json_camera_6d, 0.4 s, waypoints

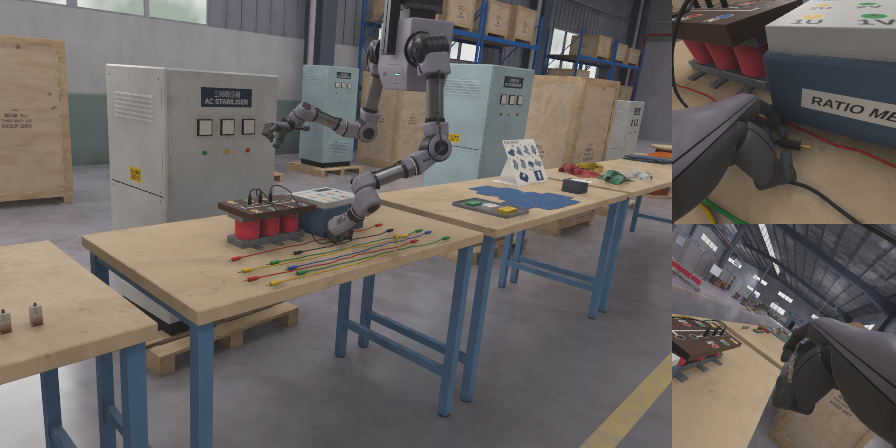R -264 -323 2183, -32 89 -32, -38 -43 -82, 10, tips 15 29 108, 22 64 109, 5 44 75, -11 41 66, -27 38 59. L 12 58 1943, 4 72 69, 100 -4 -2, 9, tips 16 -29 109, 22 -62 109, 5 -44 74, -11 -40 66, -27 -38 60. Base. Camera 552, 7 -96 -26
{"right": {"position": [-0.264, -0.323, 2.183], "rotation": [0.866, 0.140, -0.480, -0.382, -0.433, -0.817], "gripper": 0.010, "thumb": [0.015, 0.029, 0.108], "index": [0.022, 0.064, 0.109], "middle": [0.005, 0.044, 0.075], "ring": [-0.011, 0.041, 0.066], "little": [-0.027, 0.038, 0.059]}, "left": {"position": [0.012, 0.058, 1.943], "rotation": [-0.016, -0.688, 0.726, 0.999, -0.040, -0.015], "gripper": 0.009, "thumb": [0.016, -0.029, 0.109], "index": [0.022, -0.062, 0.109], "middle": [0.005, -0.044, 0.074], "ring": [-0.011, -0.040, 0.066], "little": [-0.027, -0.038, 0.060]}, "base": [0.000, 0.000, 0.000]}

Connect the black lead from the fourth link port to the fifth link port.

{"right": {"position": [-0.265, -0.323, 2.184], "rotation": [0.866, 0.141, -0.479, -0.382, -0.432, -0.817], "gripper": 0.010, "thumb": [0.015, 0.029, 0.108], "index": [0.022, 0.063, 0.109], "middle": [0.005, 0.043, 0.075], "ring": [-0.012, 0.041, 0.067], "little": [-0.027, 0.038, 0.059]}, "left": {"position": [0.011, 0.058, 1.945], "rotation": [-0.014, -0.687, 0.726, 0.999, -0.043, -0.021], "gripper": 0.004, "thumb": [0.015, -0.030, 0.108], "index": [0.022, -0.058, 0.109], "middle": [0.005, -0.044, 0.075], "ring": [-0.011, -0.040, 0.066], "little": [-0.027, -0.038, 0.059]}, "base": [0.000, 0.000, 0.000]}
